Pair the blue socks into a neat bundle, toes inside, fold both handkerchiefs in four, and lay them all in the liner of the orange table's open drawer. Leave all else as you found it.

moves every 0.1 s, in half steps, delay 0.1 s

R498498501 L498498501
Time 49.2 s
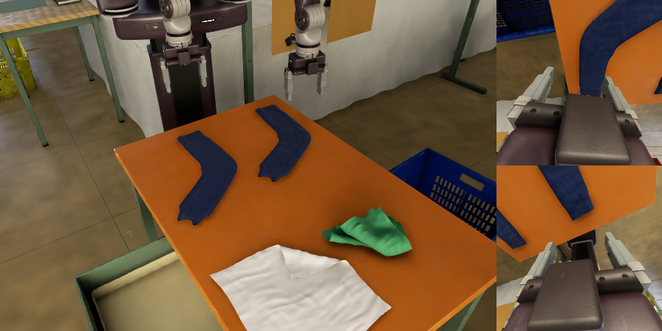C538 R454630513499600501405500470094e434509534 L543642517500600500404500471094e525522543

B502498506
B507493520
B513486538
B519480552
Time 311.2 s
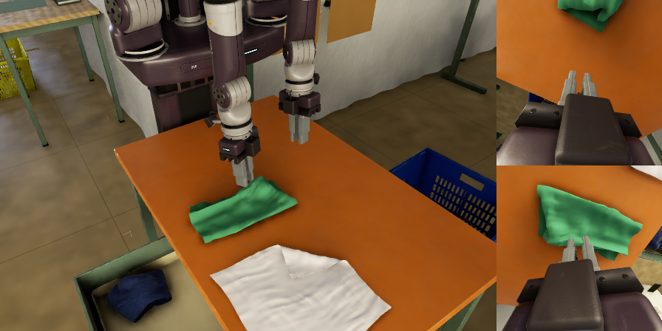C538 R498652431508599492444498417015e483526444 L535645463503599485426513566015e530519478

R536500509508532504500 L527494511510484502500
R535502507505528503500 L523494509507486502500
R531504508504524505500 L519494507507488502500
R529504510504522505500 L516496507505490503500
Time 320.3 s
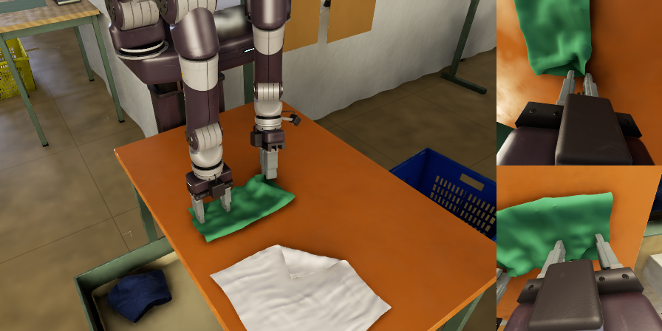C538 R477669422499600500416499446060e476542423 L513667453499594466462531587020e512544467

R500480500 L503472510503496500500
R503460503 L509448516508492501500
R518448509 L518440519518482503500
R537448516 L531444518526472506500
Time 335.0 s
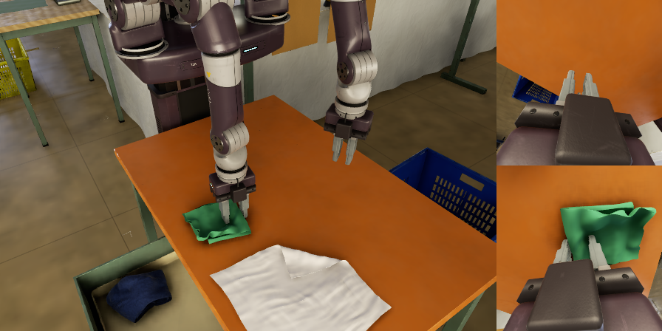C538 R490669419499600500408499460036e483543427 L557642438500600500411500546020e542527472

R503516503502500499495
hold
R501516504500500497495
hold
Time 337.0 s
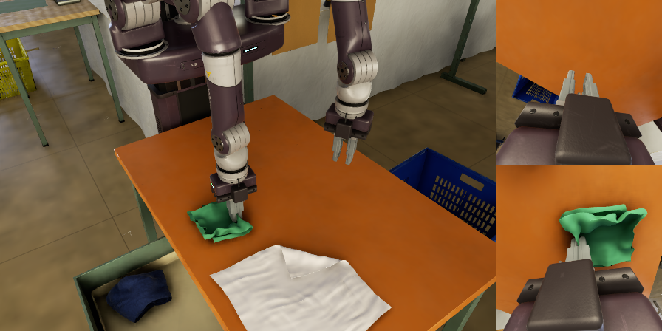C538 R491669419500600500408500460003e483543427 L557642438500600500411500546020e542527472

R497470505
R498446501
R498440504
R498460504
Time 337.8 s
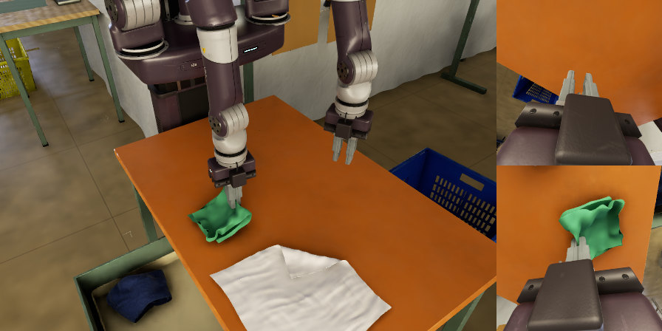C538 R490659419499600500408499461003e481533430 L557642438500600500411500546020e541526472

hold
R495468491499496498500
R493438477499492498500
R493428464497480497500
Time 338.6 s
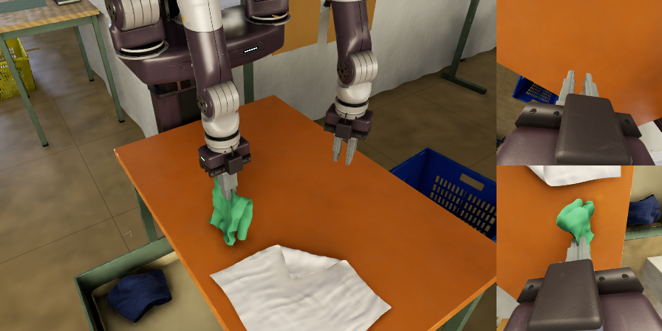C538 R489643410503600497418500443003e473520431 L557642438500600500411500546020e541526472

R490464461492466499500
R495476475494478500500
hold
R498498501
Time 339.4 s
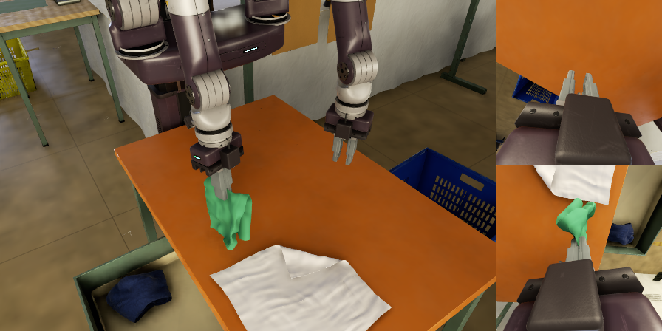C538 R487636402505600492434498425003e468516432 L557642437500600500411500546020e541526472

hold
hold
hold
R494498474496484501500
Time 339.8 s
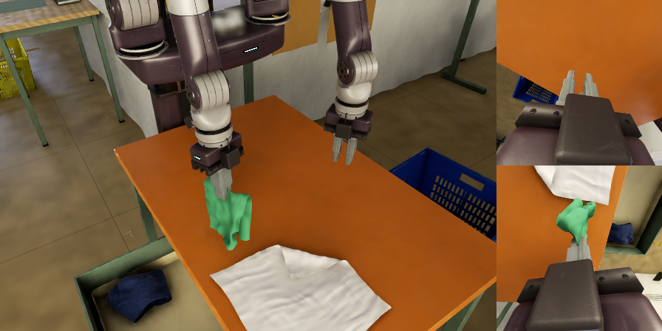C538 R487636402505600492434498425003e468516432 L557642437500600500411500546020e541526472

R489498447491470502500
R486498434488464502500
R487496432486464502500
R486496434487464503500
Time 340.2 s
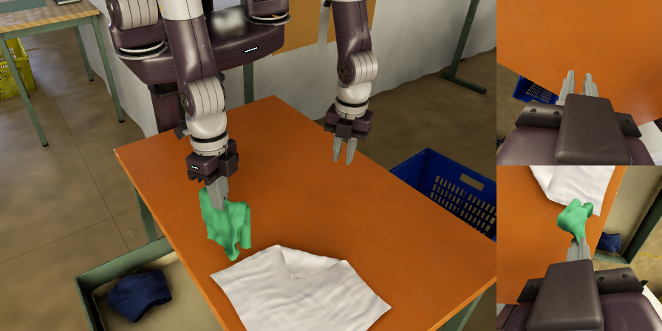C538 R485636391507599488451493413003e465518427 L557642437500600500411500546020e541526472

R487496435488464505500
R486498434488464505500
R486498434487464506500
R486496434487464506500
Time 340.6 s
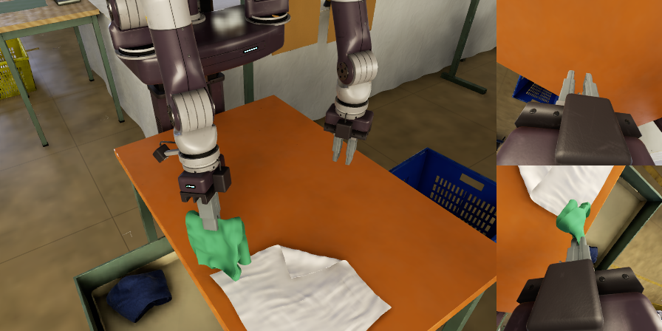C538 R483636378508598483472485405003e462521424 L557642437500600500411500546020e541526472

R487496435487464506500
R487496435485464507500
R487496435485464507500
R487496435486466509500
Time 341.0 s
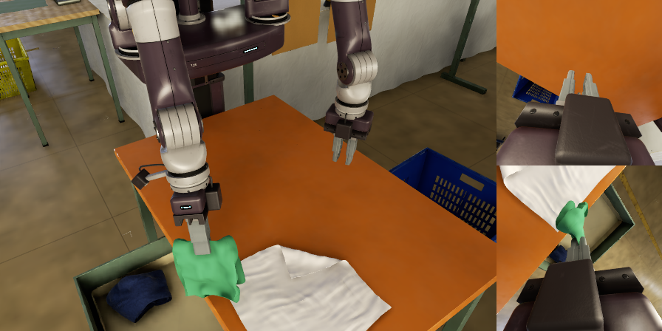C538 R480636364509597476499476403003e459526419 L557642437500600500411500546020e541526472

R485496436488466510500
R487496435486466512500
R488496437485466510500
R488498437485466510500
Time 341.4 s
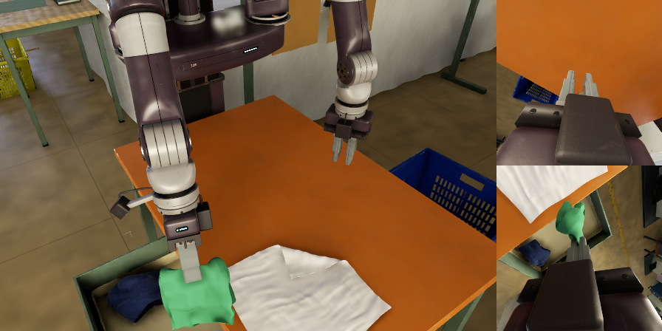C538 R477636350509595470526469408003e457533415 L557642437500600500411500546020e541526472

R488502437486466512500
R490526438482472510500
R493552443480476507500
R499578456479486502500
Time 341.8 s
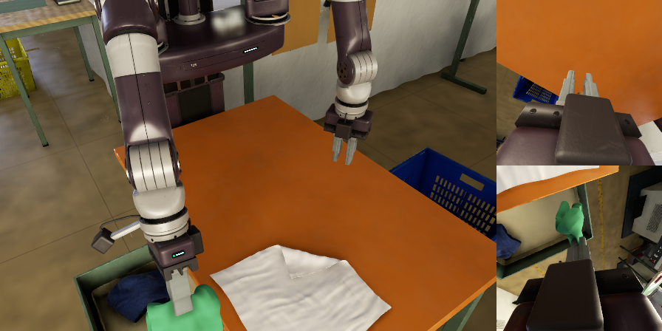C538 R475638336510593463548463421003e454542411 L557642437500600500411500546020e541526472

R504592471477496498500
R507600481478500495500
R507602486479500494500
R500604497482500494500
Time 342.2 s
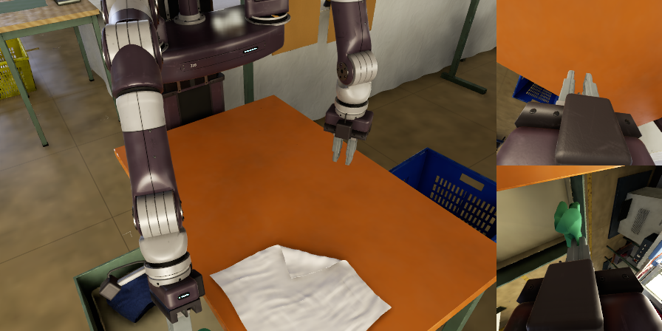C538 R475660327513586450553452431003e454568408 L557642437500600500411500546020e541526472

R489602512486500496500
R476596533492502499500
R469586550e491548508 Le503504497
R467580560494502500500
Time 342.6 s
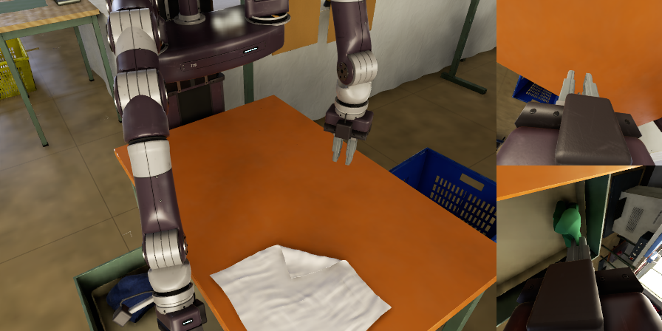C538 R472681331514581443553446435003e452585411 L557642437500600500411500546020e541526472

R467572557492500499500
R474556543489500499500
R480544532490502501500
R489522518
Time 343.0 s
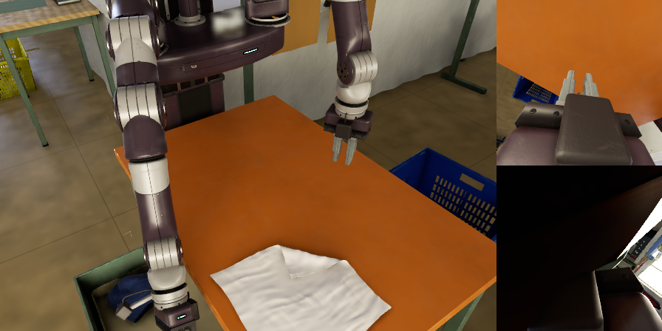C538 R466694340514578439552442437003e450591413 L557642437500600500411500546020e541526472

R496506508497500500500
hold
hold
hold
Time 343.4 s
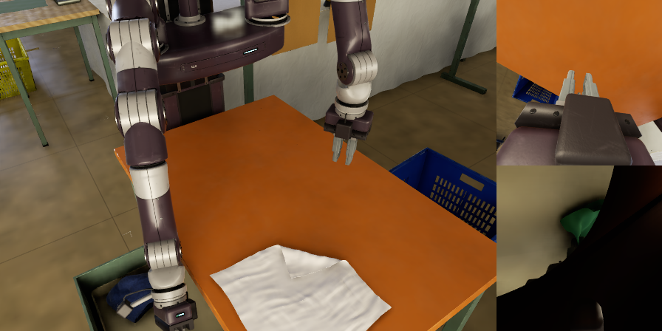C538 R465697342513576437552440439003e450593414 L557642437500600500411500546020e541526472

hold
hold
R501496502
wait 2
R500496503
hold
R500496503500500500529
hold
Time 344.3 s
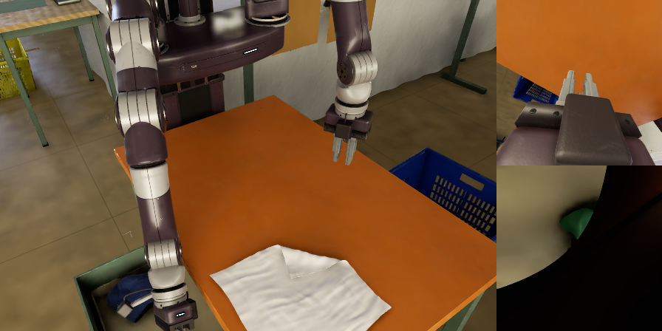C538 R465697342513576437552440439003e450593414 L557642437500600500411500546020e541526472

hold
hold
R498484513
R493460529506500500500
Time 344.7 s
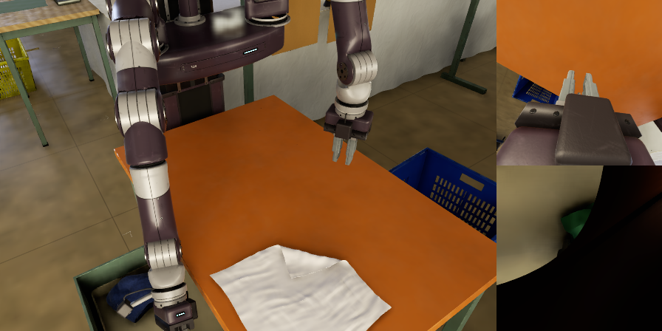C538 R465697342513577437552440439032e450593414 L557642437500600500411500546020e541526472

R493434538518500503500
R494414534538500507500
R496404527552502511500
R495398522558504513500
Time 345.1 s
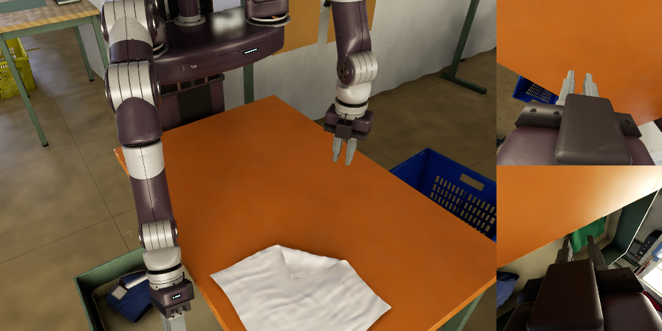C538 R464685348512584448553450431032e450574409 L557642437500600500411500546020e541526472

R498392525560506512500
R503390531557508509500
R525404539546508508500
R559434545531508505500
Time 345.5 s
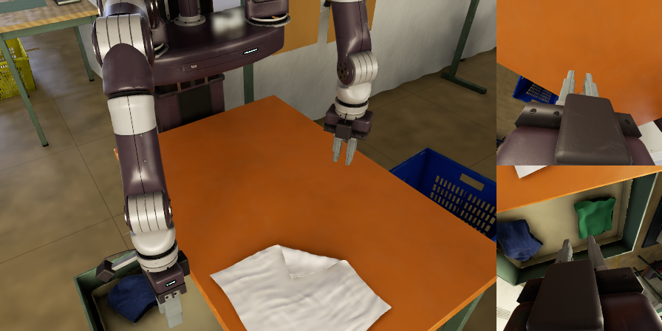C538 R464661354502599489552489415032e453553408 L557642437500600500411500546020e541526472

R587458547518510503500
R600478547508510501500
R604488546503508500500
R604490546500508500500
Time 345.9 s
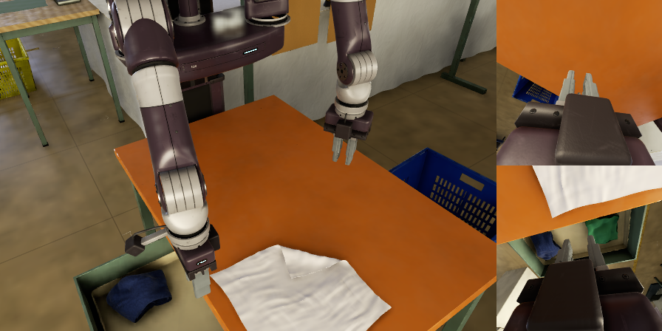C538 R479654362500600499547500412032e461550411 L557642437500600500411500546020e541526472

R604488546500508500500
R604490546502508499500
R603496544502508499500
R599504542500508497500
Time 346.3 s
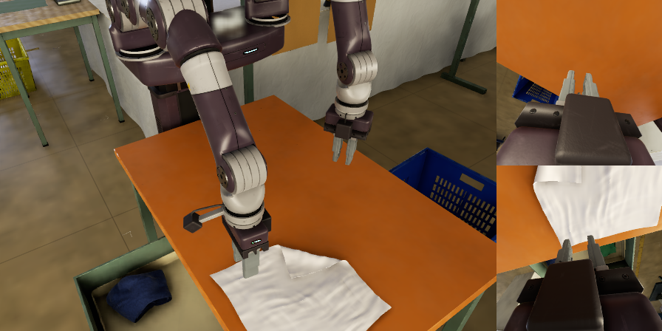C538 R501652370499600500541500409032e474550417 L557642437500600500411500546020e541526472

R586514537497504497500
R570520530497502497500
R547518521
R519508510
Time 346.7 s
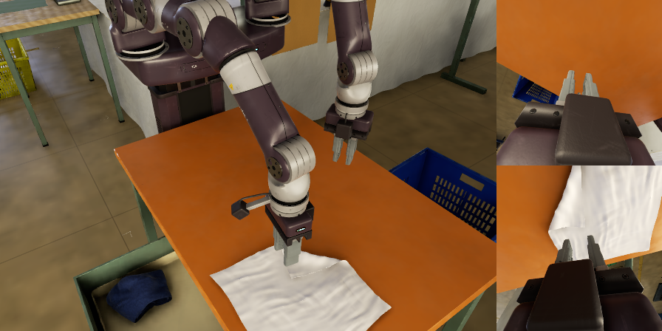C538 R520655378500600499538499407032e484557423 L557642437500600500411500546020e541526472

hold
hold
hold
hold
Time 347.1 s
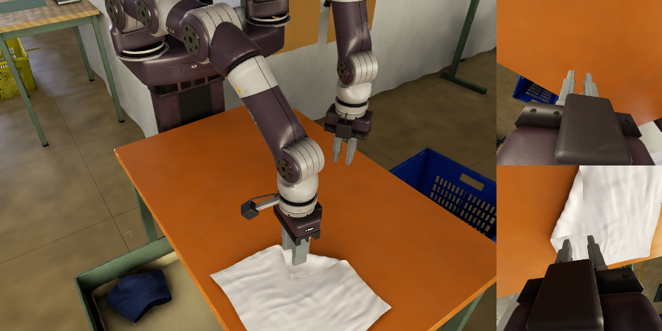C538 R522656379501600499538499407032e485559423 L557642437500600500411500546020e541526472

R497498500
R496498501
hold
hold
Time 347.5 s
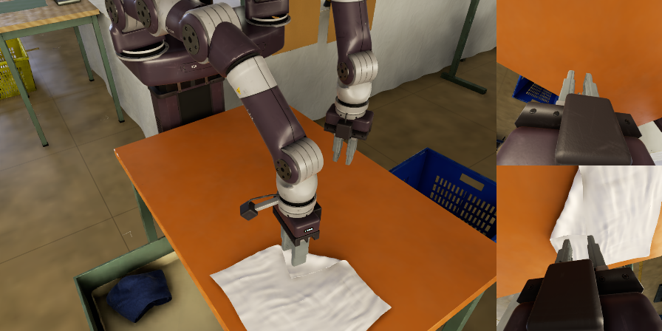C538 R522656379501600499538499407032e485558423 L557642437500600500411500546020e541526472

hold
R503518503500504500492
R505538503501506502500
R505544503501506502500
R503540503501506502500
